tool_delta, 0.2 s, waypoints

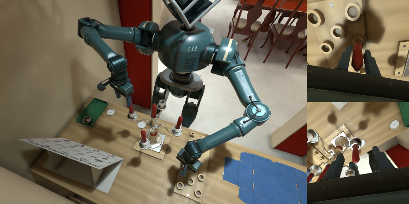R -134 600 515, 0 100 0, -74 0 68, 66. L 180 874 289, 1 100 -1, -74 1 68, 30. Base. Camera 961, 1 77 64, 100 -1 0

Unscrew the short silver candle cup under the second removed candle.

R500500500500500500500 L497500439500500501515 B500500500
